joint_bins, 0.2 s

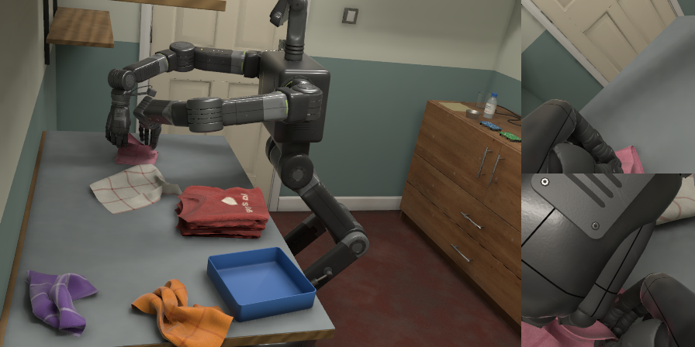R joints 92 20 -99 67 99 -72 -37, 547 -104 53, -6 -44 -90, 11 89 -44, 0, tips 16 42 123, 21 57 126, 4 56 126, -12 50 122, -27 52 109. L joints 90 20 -104 85 132 -38 -61, 444 -82 60, -3 -22 -97, 17 96 -22, 0, tips 15 -40 126, 18 -48 125, 5 -49 127, -12 -47 122, -28 -49 109. Torso joints 275. Base. Camera 586 1742 784, -26 -88 -40, -96 23 13

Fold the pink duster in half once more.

129 120 122 122 128 129 130 0 128 128 128 128 128 128 128 128 128 128 128 128 128 128 128 123 134 130 128 128 127 121 0 128 128 128 128 128 128 128 128 128 128 128 128 128 128 128 129 128 128 128
